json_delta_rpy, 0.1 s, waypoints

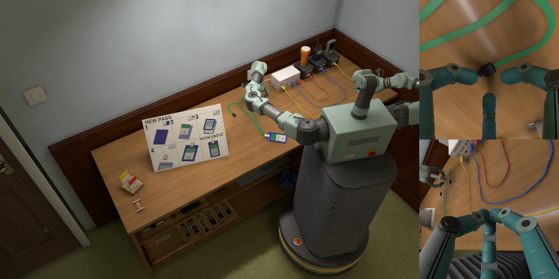R 457 -267 149, 52 66 -54, -33 -43 -84, 0, tips 0 -7 147, 7 4 147, -6 4 148. L 630 280 36, 0 0 -100, 94 33 0, 32, tips 0 24 132, 21 -12 132, -21 -12 132. Base. Camera -986 766 1569, 66 -7 -75, -17 -98 -7

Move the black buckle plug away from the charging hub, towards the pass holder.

{"right": {"position": {"x": 0.2, "y": 0.8, "z": 0.1}, "rotation": {"roll": -0.5, "pitch": 0.0, "yaw": 0.5}, "thumb": {"thumb_x": 0.0, "thumb_y": 4.1, "thumb_z": -2.4}, "index": {"index_x": -5.8, "index_y": -3.4, "index_z": -3.3}, "middle": {"middle_x": 5.7, "middle_y": -3.7, "middle_z": -3.3}}, "left": {"position": {"x": -0.4, "y": 1.3, "z": -0.3}, "rotation": {"roll": 0.1, "pitch": -0.3, "yaw": -0.1}, "grip": 0.23, "thumb": {"thumb_x": 0.0, "thumb_y": 0.1, "thumb_z": 0.3}, "index": {"index_x": 0.1, "index_y": -0.2, "index_z": -0.1}, "middle": {"middle_x": 0.6, "middle_y": -0.3, "middle_z": 0.3}}, "base": {"forward": 0.6, "left": -0.6, "turn_left": 0.0}}
